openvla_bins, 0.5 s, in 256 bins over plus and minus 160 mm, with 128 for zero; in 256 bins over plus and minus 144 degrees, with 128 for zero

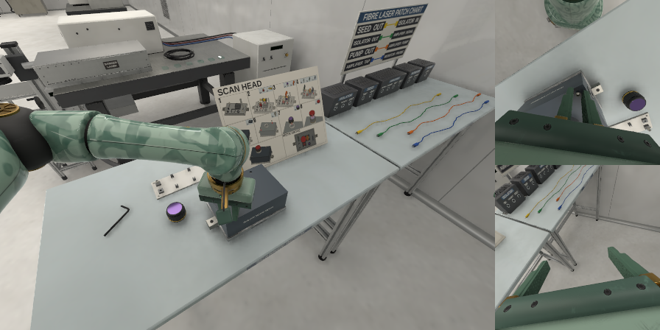R 590 77 417, 31 -1 95, 92 27 -29, 110. L -43 119 501, 0 70 71, -98 -14 13, 17. Base. Camera 531, 0 -72 -69

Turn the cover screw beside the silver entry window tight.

128 128 128 128 128 128 254 128 128 128 128 115 116 5 128 128 128
